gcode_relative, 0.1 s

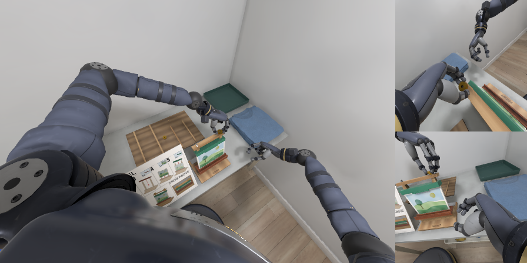R 499 -124 944, -44 62 -65, 82 58 0, 25, tips 16 27 124, 23 68 126, 7 67 125, -10 40 66, -22 39 60. L 517 67 1040, -11 -18 -98, -58 81 -8, 23, tips 19 -28 124, 25 -65 125, 5 -66 125, -10 -43 56, -22 -41 51. Base. Head 22 55. Camera 117 27 1585, 53 22 -82, 38 -93 0

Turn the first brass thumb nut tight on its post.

T1 G91 G1 X0.0 Y0.0 Z0.0 A0.0 B0.0 C0.0 S25.3
T2 G91 G1 X0.0 Y0.0 Z0.0 A0.0 B0.0 C0.0 S35.3
T2 M100 (thumb) -1.5 2.1 0.0
T2 M100 (index) 0.0 -2.1 0.0
T2 M100 (middle) 0.1 -2.2 0.0
T2 M100 (ring) 0.5 1.0 3.8
T2 M100 (little) 0.1 2.0 1.9
